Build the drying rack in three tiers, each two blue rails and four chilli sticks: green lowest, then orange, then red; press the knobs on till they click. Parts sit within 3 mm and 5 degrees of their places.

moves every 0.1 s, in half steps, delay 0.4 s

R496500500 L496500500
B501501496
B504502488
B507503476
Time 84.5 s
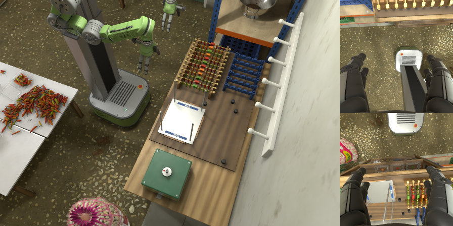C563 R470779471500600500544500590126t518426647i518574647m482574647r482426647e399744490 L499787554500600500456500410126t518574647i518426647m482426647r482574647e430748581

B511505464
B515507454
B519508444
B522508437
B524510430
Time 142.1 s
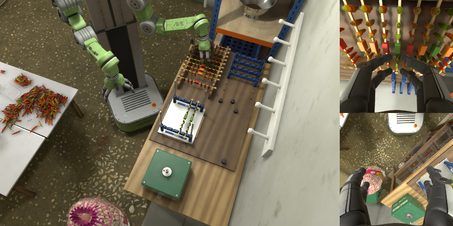C563 R432779421500600500593500538126t518426647i518574647m482574647r482426647e393744481 L556812504528594482537507593016t518516647i518484646m482484647r482516646e468774537

L498520502
Li500498501
Lt500503501
Li500497502
Li500496502m500503500r500497500
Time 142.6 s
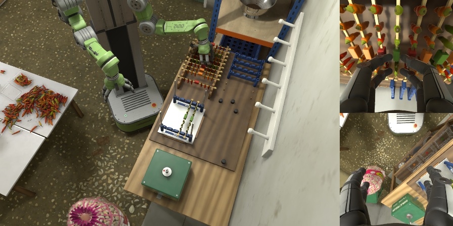C563 R432779421500600500593500538126t518426647i518574647m482574647r482426647e393744481 L557820504528594482537507593013t518514646i518485646m482484647r482516646e467775537

Lm500505500r500495500
Lt500502501i500497501
Lt500497499i500505498m500506497r500494497
Lt500492497i500512495m500511494r500489494
Lt500489496i500518493m500516492r500485492
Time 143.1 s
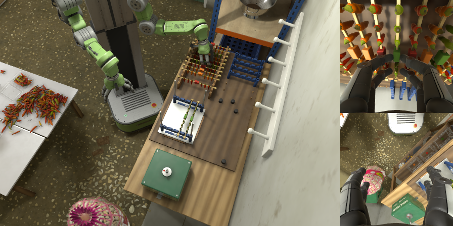C563 R432779421500600500593500538126t518426647i518574647m482574647r482426647e393744481 L557820504528594482537507593012t518514646i518486646m482484647r482516647e467775537

L496504502i500517493m500512494
L496488502t500489495m500511495
L498472502
L500462502t500490496i500514495m500508497r500492497
L498464502t500495498i500508498m500502500r500498500
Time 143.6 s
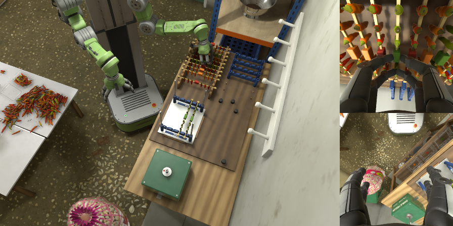C563 R432779421500600500593500538126t518426647i518574647m482574647r482426647e393744481 L557821504528594482537507593009t518512645i518488645m482494643r482506643e467775537

L498476502t500496499i500506498m500500501r500500501
Lr500499500
Lm500501499
Lt501494498i500508498m500503499r500497499
L498494500
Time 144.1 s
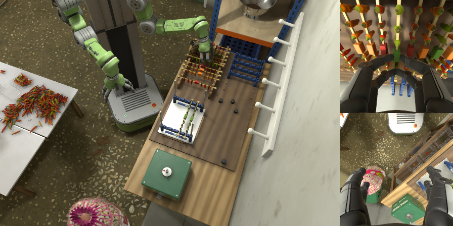C563 R432779421500600500593500538126t518426647i518574647m482574647r482426647e393744481 L557815504528594482537507593009t518513645i518488645m482494643r482506643e468774537

L496472500
L494446496500502500500
L484420484500516500500
L471404467502530500500t499493497i500509496m500504498r500496498
L454412445502540500500t499492497i500511495m500505497r500494497
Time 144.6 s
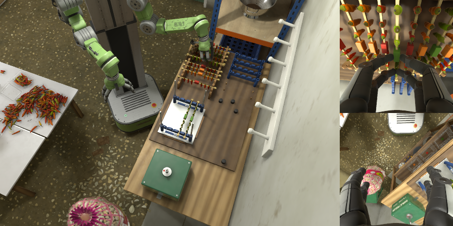C563 R432779421500600500593500538126t518426647i518574647m482574647r482426647e393744481 L557813504528594482537507593010t519513646i518487646m482493644r482507644e468774537

L442432424502544500500t500490496i500513494m500507496r500492496
L437452410502544500500t500489496i500515494m500509496r500491496
L435466402500544500500t500488495i500516493m500510495r500489495
L437474396500544500500t500487494i500518491m500512494r500488494
L443476392500544500500
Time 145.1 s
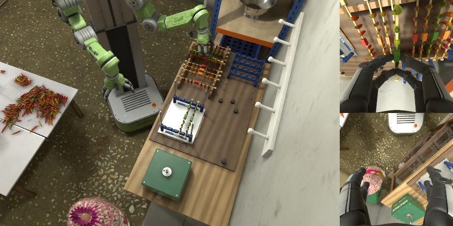C563 R432779421500600500593500538126t518426647i518574647m482574647r482426647e393744481 L550793496524594478554506584009t518513646i518488646m482494644r482507644e472770535

L451478388500544500500
L455480387498544500500i500518492
L457482385498544500500
L459486385498544498500
L459496385498544498500
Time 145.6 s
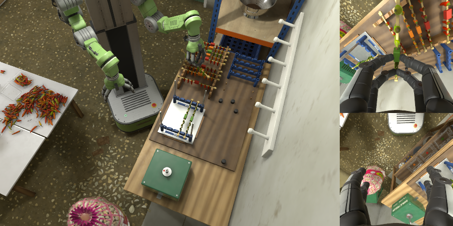C563 R432779421500600500593500538126t518426647i518574647m482574647r482426647e393744481 L534783469515595472583503555008t518512646i518488646m482494643r482506643e477766531

L457506387498544498500
L455522389498546498500
L455538395498544498500
L461560409498544498500
L466582427496542498500
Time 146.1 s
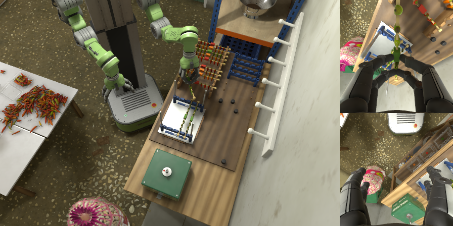C563 R432779421500600500593500538126t518426647i518574647m482574647r482426647e393744481 L522780438503595468598502518008t518512646i518488646m482494643r482506643e486762513

L477604453496538500500
L489610478496530500500
L496596494496518500500
L500574502
L502550504
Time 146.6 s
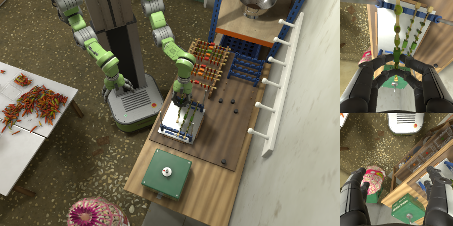C563 R432779421500600500593500538126t518426647i518574647m482574647r482426647e393744481 L511794411492595470597501476008t518512646i518488646m482494643r482506643e488761497

L500530502
Lt500489495i500515494m500509496r500491496
L500502502t500493497i500509497m500503499r500497499
Lt500495498i500507498m500502500r500499500
Lt500494498i500509497m500503499r500497499
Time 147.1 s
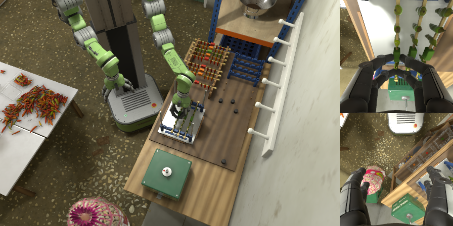C563 R432779421500600500593500538126t518426647i518574647m482574647r482426647e393744481 L509817408487595470593501462008t518512646i518488646m482494643r482506643e488765498

Lt500495498i500508497
Lt500498499i500503499m500501499r500499499
L498500502t500501500i500499500m500500499r500501500
L498498502i500499500m500499500
L500492502t500502500i500498500m500498500r500502500
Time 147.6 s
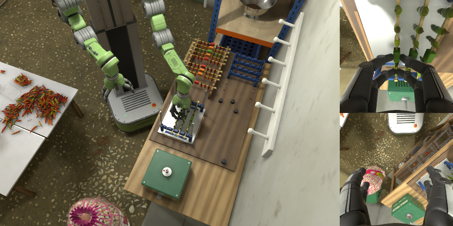C563 R432779421500600500593500538126t518426647i518574647m482574647r482426647e393744481 L509818408488594470593500462009t518513646i518487646m482493644r482507644e488765498

L500472502500498500500
L502446504500494500500
L508416514500482500500m500496501r500504501
L519400531502470500500i500499500m500494502r500505502
L536404553502464502500m500494502r500506502
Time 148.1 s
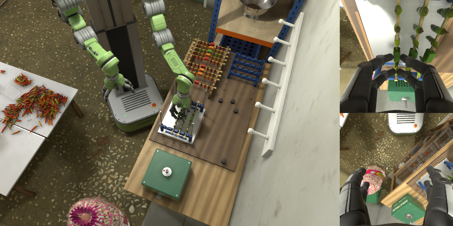C563 R432779421500600500593500538126t518426647i518574647m482574647r482426647e393744481 L509817408488595470593500463014t518515646i518485646m482492644r482508644e488765498

L550418572500462502500
L557440588500462502500
L561460598502462502500m500498500
L561476606502462502500r500501500
L557488608502462502500
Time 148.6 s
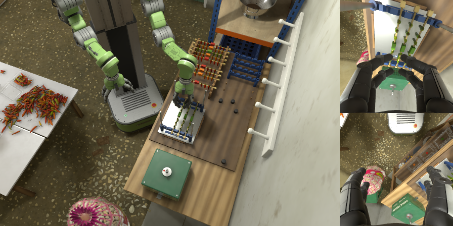C563 R432779421500600501593500538126t518426647i518574647m482574647r482426647e393744481 L515794416495594468599501485015t518516646i518484646m482486646r482514646e488763501

L555502612502460502500
L551512614502460502500
L547520613502462502500
L545526615502462500500
L543532615502462500500
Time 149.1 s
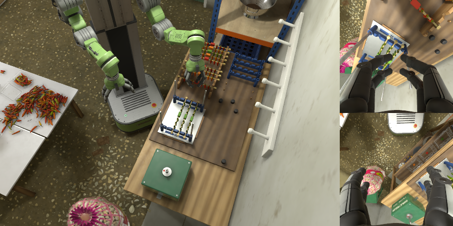C563 R432779421500600500593500538126t518426647i518574647m482574647r482426647e393744481 L532786443504594467598503521016t518516646i518484646m482484646r482516646e488765515

L541532613500460500500
L541534613500460502500
L541536611500462502500
L541538613502462500500
L541538613502460500500
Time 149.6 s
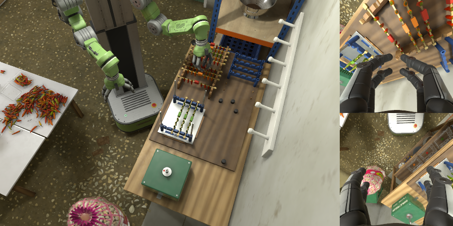C563 R432779421500600500593500538126t518426647i518574647m482574647r482426647e393744481 L545792474514594470584505554016t518516646i518484646m482484646r482516646e481769530

L539538613500460500500
L539538611500462500500
L537536603500464500500
L531534589500470500500
L518530559502482500500
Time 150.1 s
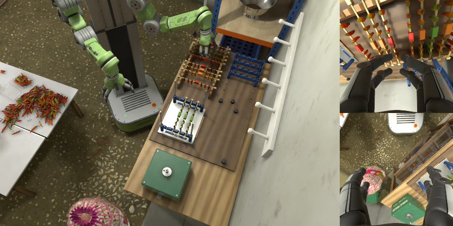C563 R432779421500600500593500538126t518426647i518574647m482574647r482426647e393744481 L557802504523594476559507580016t518516646i518484646m482484646r482516646e474772535

L509526528
L502516512502498498500
hold
hold
hold
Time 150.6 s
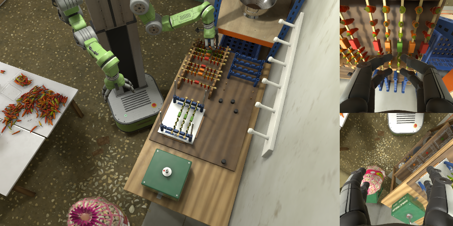C563 R432779421500600500593500538126t518426647i518574647m482574647r482426647e393744481 L565811525527594481538508592016t518516646i518484646m482484646r482516646e474774535

L500518500
L500536500
L498538502
L498532502
L498518502
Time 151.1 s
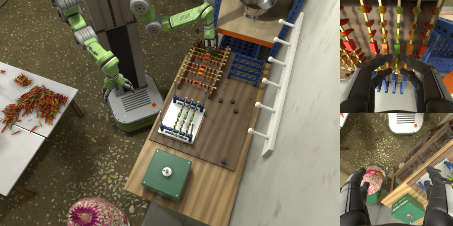C563 R432779421500600500593500538126t518426647i518574647m482574647r482426647e393744481 L566813526528594482537507593016t518516646i518484646m482484646r482516646e474774535

L496508502
Lt500503501i500498501
Lt500504502i500497502m500500501
Li500497501m500501500r500498500
Lt500503501m500504500r500496500
